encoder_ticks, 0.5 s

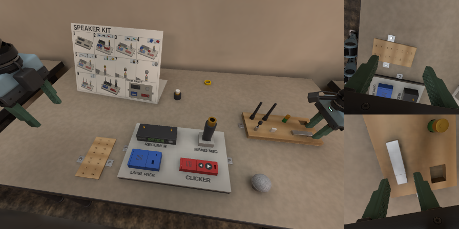R joints 111 57 -85 75 -94 86 -72, 575 -451 51, 0 0 -100, 100 0 0, 37. L joints 133 73 -85 120 102 -103 -42, 415 359 212, 0 0 -100, 100 0 0, 69. Torso joints 363. Base. Camera 207 10 481, 66 9 -75, 13 -99 0
3308,2699,1083,2902,977,3028,1225,37,3561,2878,1085,3409,3209,873,1575,69,363,0,0,2048

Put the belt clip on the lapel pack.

3290,2695,1080,2894,972,3007,1222,37,3560,2878,1084,3409,3208,873,1575,69,363,0,0,2048
